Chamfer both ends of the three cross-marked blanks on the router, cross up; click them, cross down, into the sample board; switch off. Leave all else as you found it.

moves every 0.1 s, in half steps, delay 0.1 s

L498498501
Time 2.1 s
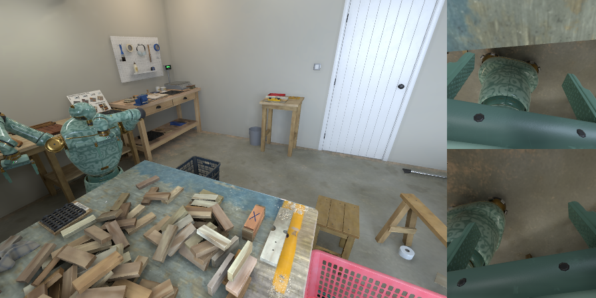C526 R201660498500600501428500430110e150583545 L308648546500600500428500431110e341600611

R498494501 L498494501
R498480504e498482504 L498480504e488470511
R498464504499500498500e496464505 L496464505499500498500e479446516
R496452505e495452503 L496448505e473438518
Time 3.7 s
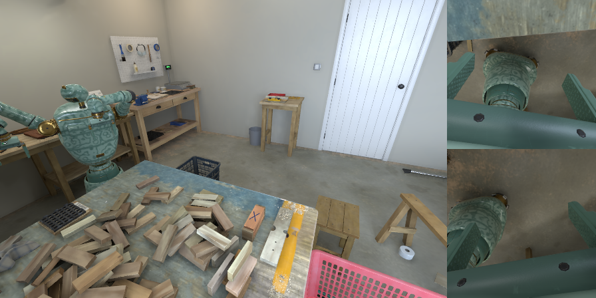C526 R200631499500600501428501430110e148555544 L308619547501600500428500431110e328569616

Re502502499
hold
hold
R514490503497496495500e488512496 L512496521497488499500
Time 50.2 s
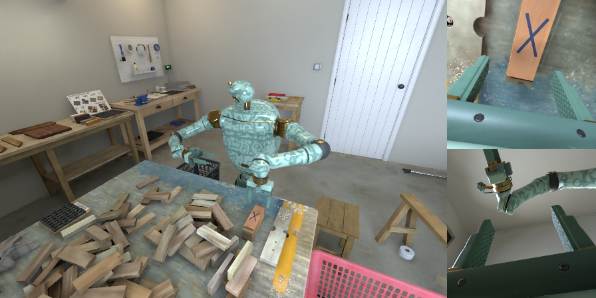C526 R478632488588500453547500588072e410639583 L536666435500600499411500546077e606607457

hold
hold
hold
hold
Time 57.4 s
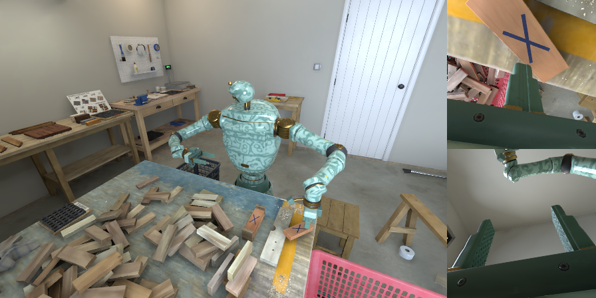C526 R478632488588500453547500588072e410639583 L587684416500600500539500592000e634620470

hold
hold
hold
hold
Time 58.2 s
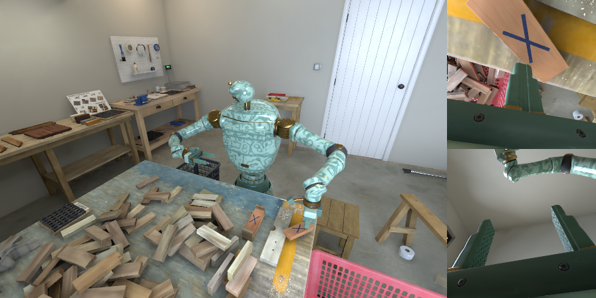C526 R478632488588500453547500588072e410639583 L587684416500600500539500592000e634620470

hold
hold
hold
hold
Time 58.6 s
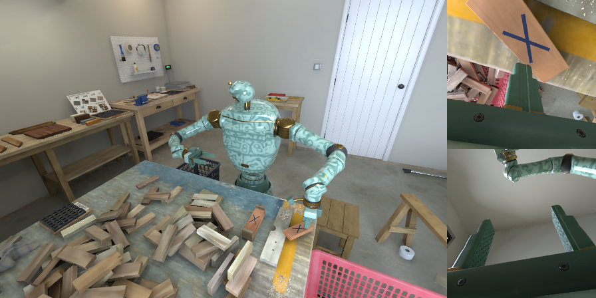C526 R478632488588500453547500588072e410639583 L587684416500600500539500592000e634620470

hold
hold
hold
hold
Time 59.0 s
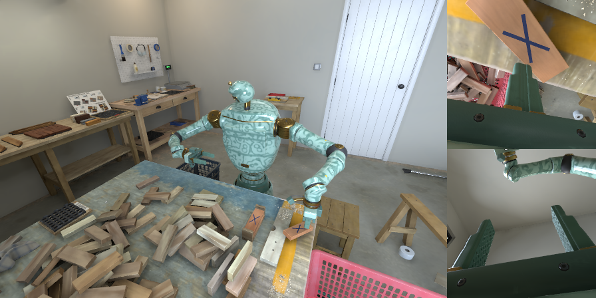C526 R478632488588500453547500588072e410639583 L587684416500600500539500592000e634620470

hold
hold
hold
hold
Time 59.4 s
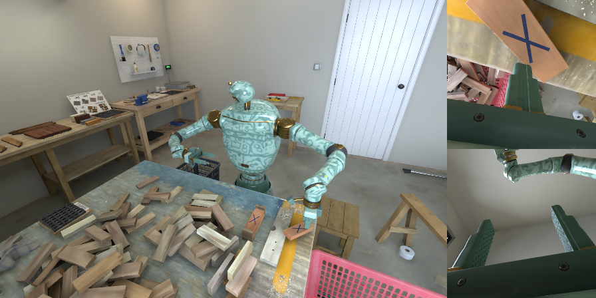C526 R478632488588500453547500588072e410639583 L587684416500600500539500592000e634620470

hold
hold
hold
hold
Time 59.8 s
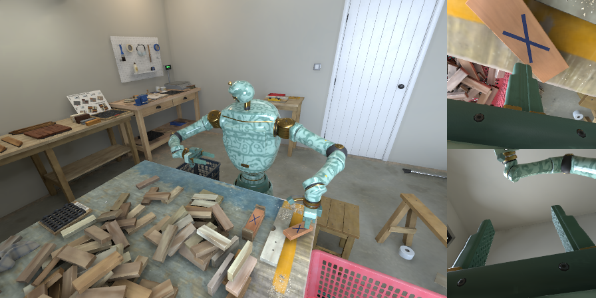C526 R478632488588500453547500588072e410639583 L587684416500600500539500592000e634620470

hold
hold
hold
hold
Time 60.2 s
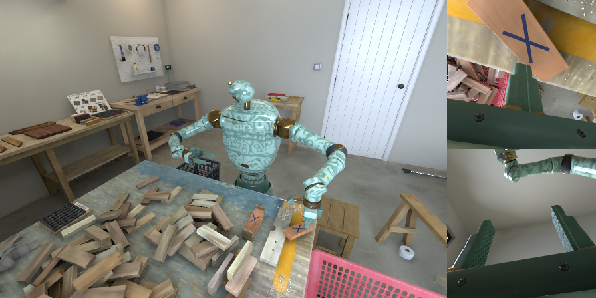C526 R478632488588500453547500588072e410639583 L587684416500600500539500592000e634620470

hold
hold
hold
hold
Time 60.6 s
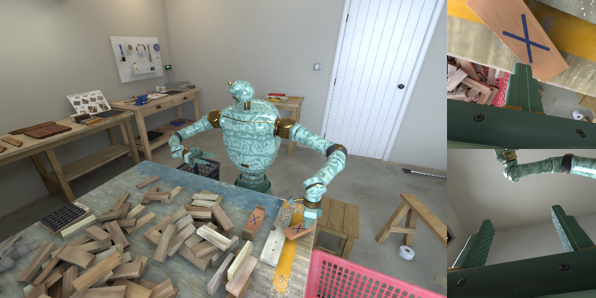C526 R478632488588500453547500588072e410639583 L587684416500600500539500592000e634620470

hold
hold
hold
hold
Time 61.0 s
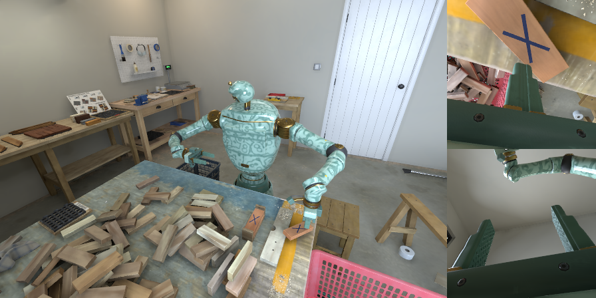C526 R478632488588500453547500588072e410639583 L587684416500600500539500592000e634620470

L497498502499486503540
L493498504499470506540
L489500509497454507540
L487500509497442509522
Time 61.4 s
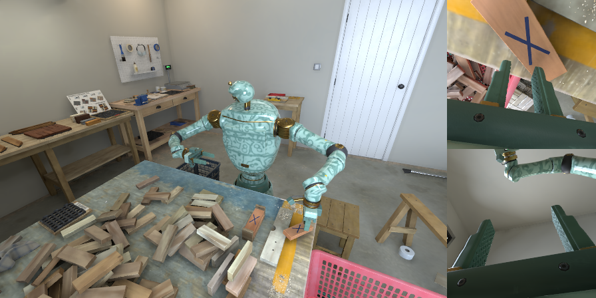C526 R478632488588500453547500588072e410639583 L586683416498600500529501596040e635620471

L485498510499434513500
L485498510500432514500
L483500511502434513500
L482504509503440512500
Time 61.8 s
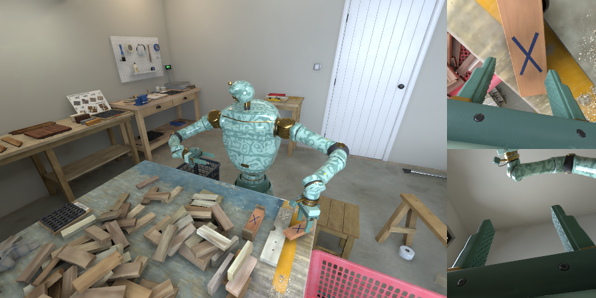C526 R478632488588500453547500588072e410639583 L583684418492600496483503598062e637619473

L486520504501458509500
L491534501501476504500
L493538500502490503500
L494532499
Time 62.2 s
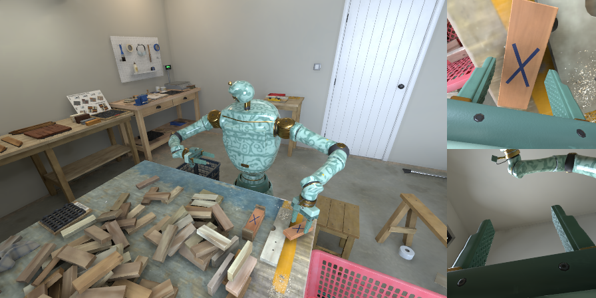C526 R478632488588500453547500588072e410639583 L580688419487599493452500588062e638620473

L497520499498500501500
L498508501497500499460
L501502502500500500460
L501498502500500500460
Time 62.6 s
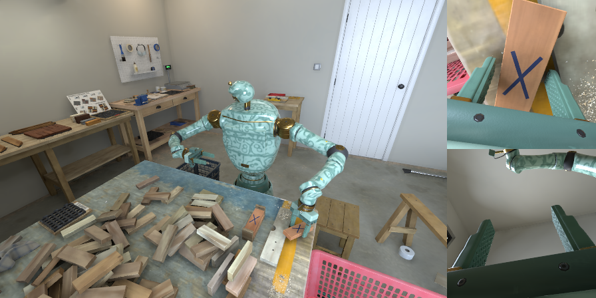C526 R478632488588500453547500588072e410639583 L579693419487599493451500587061e637622473

L501498502500500500490
L500498500500500500490
L500498500500500500490
L500496500
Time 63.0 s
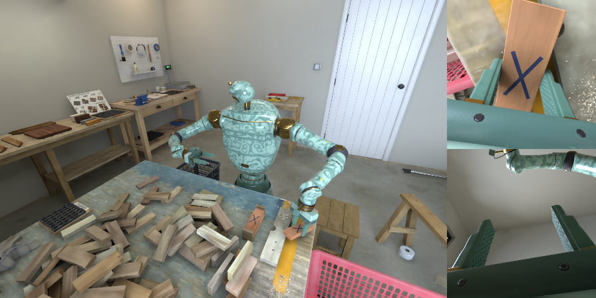C526 R478632488588500453547500588072e410639583 L579693419487599493451499587046e637622473

L502478503
L505458504500506500500
L512460499498532494500
L518474495497562488500
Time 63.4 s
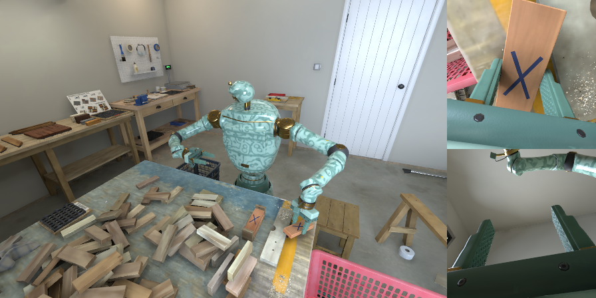C526 R478632488588500453547500588072e410639583 L580688419487599493452500588046e638621473

L522492490497578485500
L524504489499582484500e486500490
L524508489500580486500
L522506490501572490500
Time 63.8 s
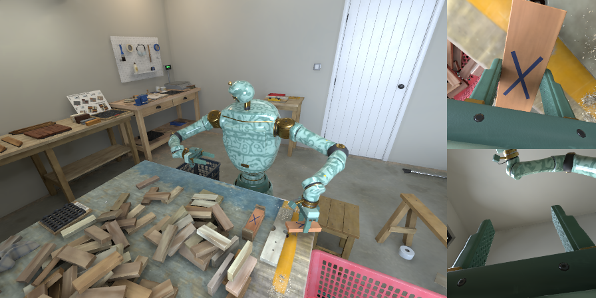C526 R478632488588500453547500588072e410639583 L584686417494600497502503600046e636620472

L516506494502556492500
L511504495501538494500
L506500498501518497500
hold
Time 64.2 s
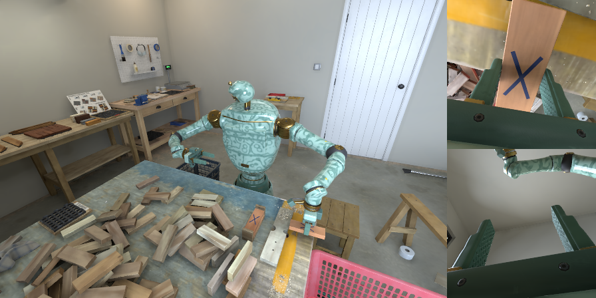C526 R478632488588500453547500588072e410639583 L588688415499600500544500590046e634621471

hold
hold
hold
hold
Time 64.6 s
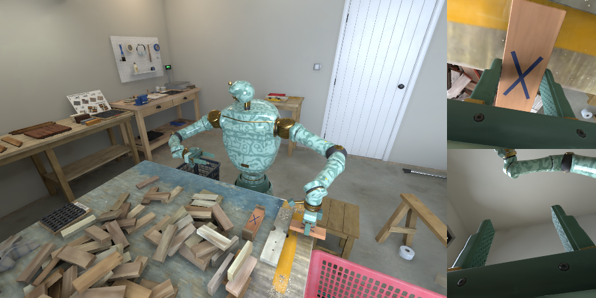C526 R478632488588500453547500588072e410639583 L588688415500600500546500589046e634621471

hold
L500514500499502498500
L502528499
L501532502
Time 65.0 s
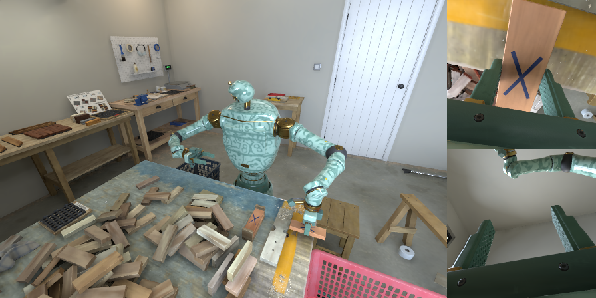C526 R478632488588500453547500588072e410639583 L588689415500600500546500589046e634622471

L499526503500500500500
L496522505
L493516504
L495508503
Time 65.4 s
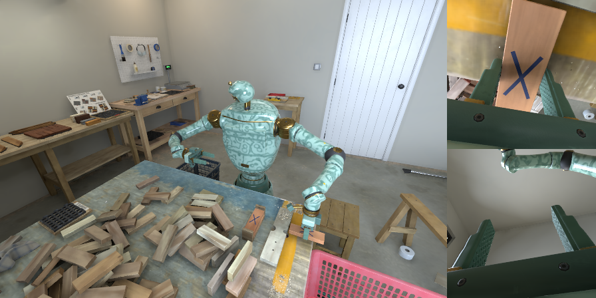C526 R478632488588500453547500588072e410639583 L588695416500600500546499589046e633624470

hold
hold
L497506502
L494506502
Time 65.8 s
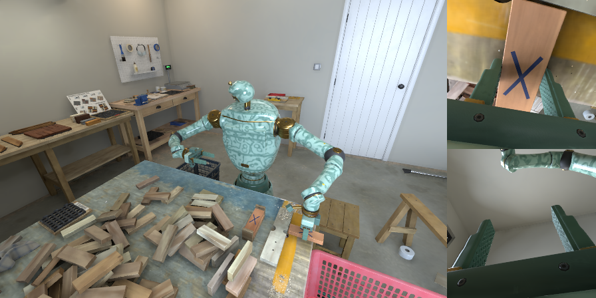C526 R478632488588500453547500588072e410639583 L587695416501600500546500589046e632625470

L492506498
L492506496
L492506491
L489506491
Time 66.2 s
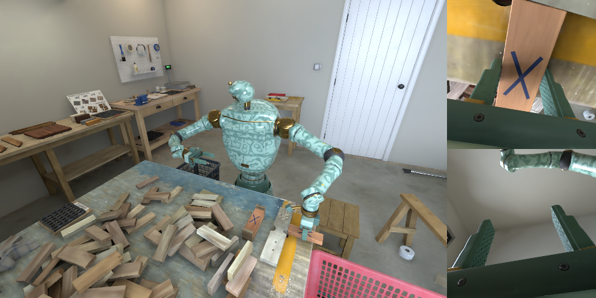C526 R478632488588500453547500588072e410639583 L586695416501600500547499588046e632625470

L489506491
L491506489
L489506491
L489506491
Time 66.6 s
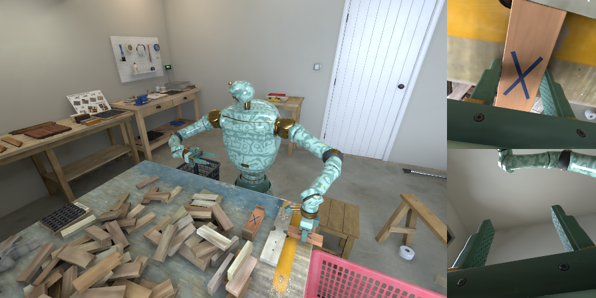C526 R478632488588500453547500588072e410639583 L585695413501600500547499588046e629626468

L489506491
L489506491
L489506491
L489506491
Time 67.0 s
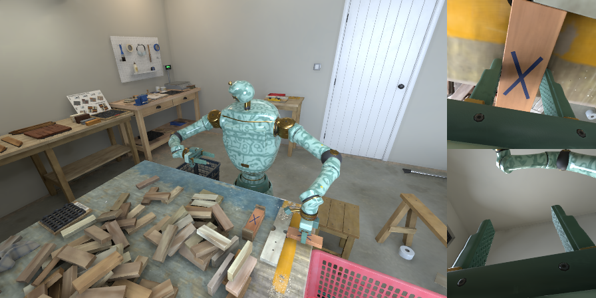C526 R478632488588500453547500588072e410639583 L584695411501600500547499588046e627626467

L488506489
L488506489
L488506489
L489506491
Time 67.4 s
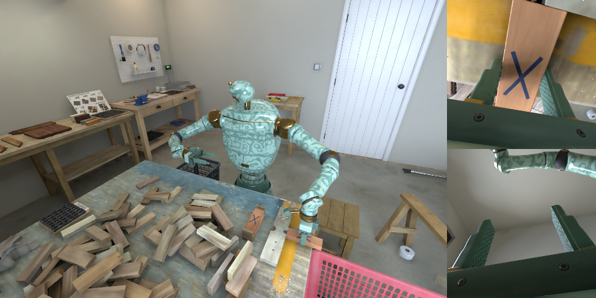C526 R478632488588500453547500588072e410639583 L583695409501600500547499588046e625627466

L489506491
L489506491
L488506489
L488506489
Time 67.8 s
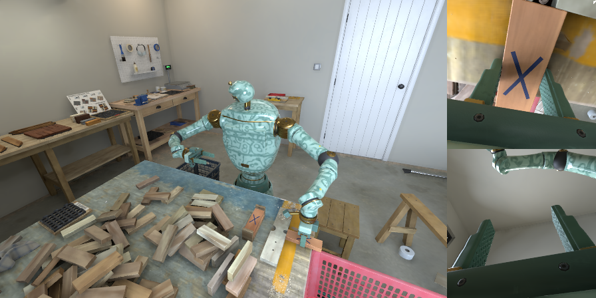C526 R478632488588500453547500588072e410639583 L582695407501600500547499588046e623627465

L488506489
L489506491
L489506491
L489506491
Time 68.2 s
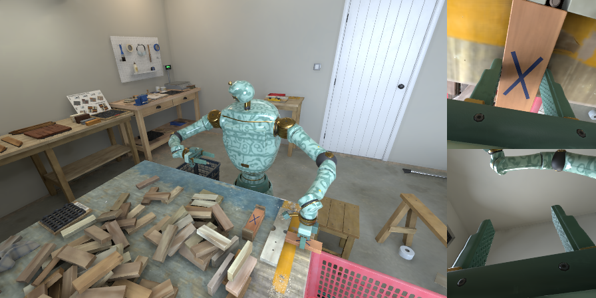C526 R478632488588500453547500588072e410639583 L581695405501600500547499588046e620627464

L488506489
L488506489
L489506491
L489506491
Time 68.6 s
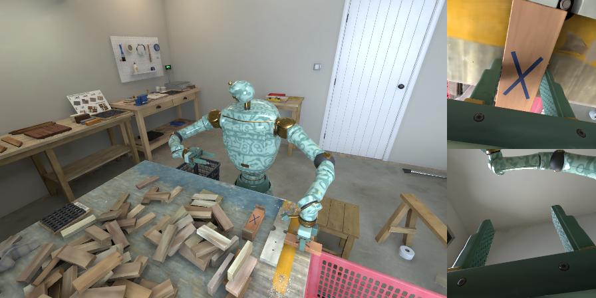C526 R478632488588500453547500588072e410639583 L579695403501600500547499588046e617628463

L490506492
hold
L493506500
hold
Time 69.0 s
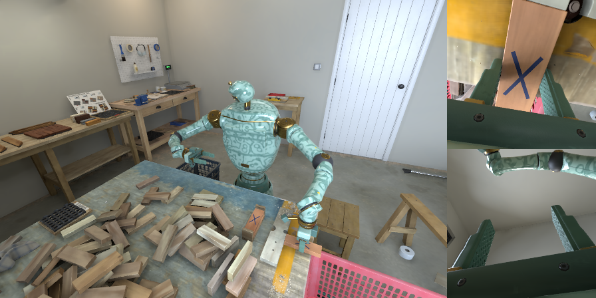C526 R478632488588500453547500588072e410639583 L579695401501600500547499588046e615628462

hold
L505494497501488502500
L512488497501470502500
L517484501501444502500
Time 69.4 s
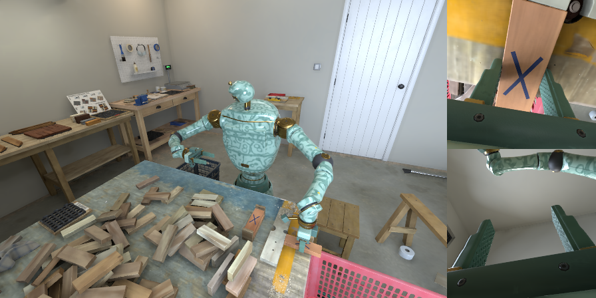C526 R478632488588500453547500588072e410639583 L579695401501600500544499590046e615628462

L517484508500424500500
L518488512500414500500
L516490513500408500500
L514490514500406500500
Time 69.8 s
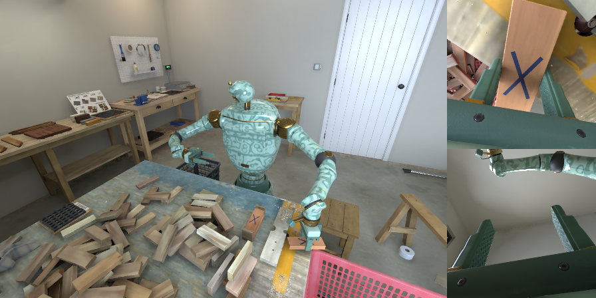C526 R478632488588500453547500588072e410639583 L582693402500600500495500600046e619626463

L514490514500404500500
L513492516500404500500
L511494517501404502500
L511496517501406502500e519484507
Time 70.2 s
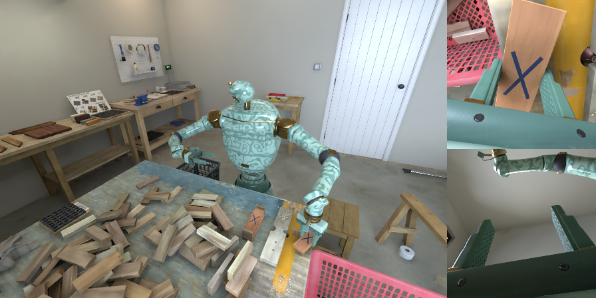C526 R478632488588500453547500588072e410639583 L585691405500600500431501573046e624624465

L509500518500404500500
L511502519500404500500
L509504521500404500500
L509504521500406500500
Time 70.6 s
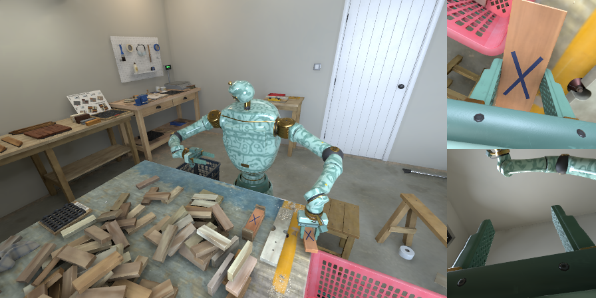C526 R478632488588500453547500588072e410639583 L587691408500600499401500510046e628621467

L506504520500406500500
L508506519500404500500
L507506517500408500500
L504508517498422501500
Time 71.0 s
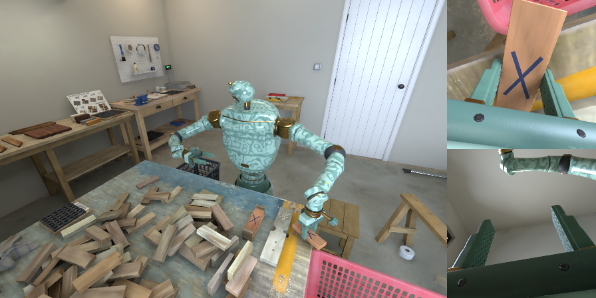C526 R478632488588500453547500588072e410639583 L589692412501600499417501444046e631620469

L500508514498440501500
L496514512500464500500
L489516509500482500500
L492510506
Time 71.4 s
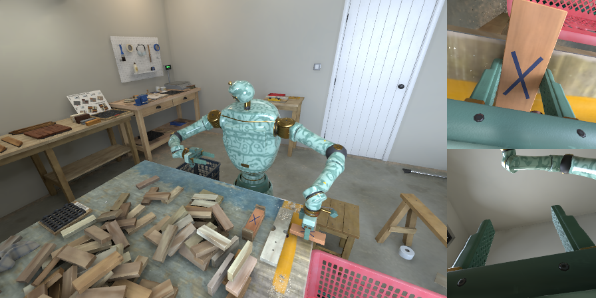C526 R478632488588500453547500588072e410639583 L589695415501600499450500413046e633620470

L498506504
hold
hold
L498506501500500500500
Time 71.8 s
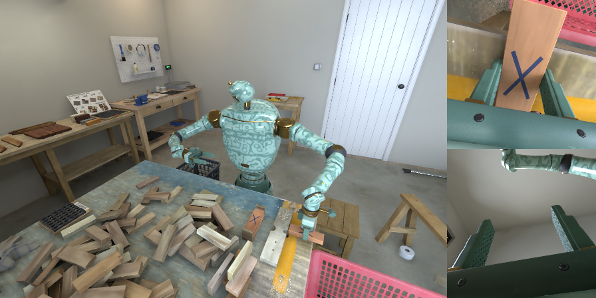C526 R478632488588500453547500588072e410639583 L588695416501600499453500412046e633620470

L496504501
L493504500
L492504496
L492504491
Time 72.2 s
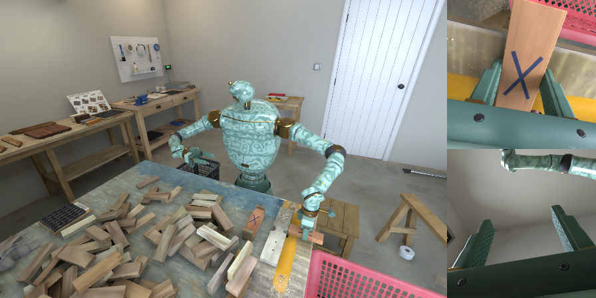C526 R478632488588500453547500588072e410639583 L587695416501600499453500411046e632620469

L493504490
L492504491
L492504491
L491504489
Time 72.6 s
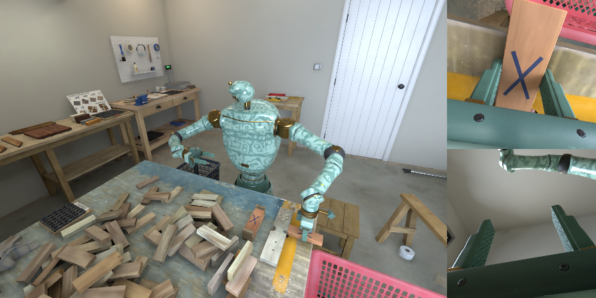C526 R478632488588500453547500588072e410639583 L586695414501600499453500412046e630621468

L491504489
L491504489
L489504491
L488504489
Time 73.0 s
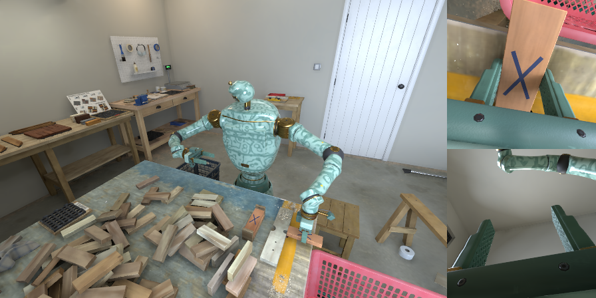C526 R478632488588500453547500588072e410639583 L585695412501600499453500412046e628621467

L489504488
L489504488
L489504491
L489504491
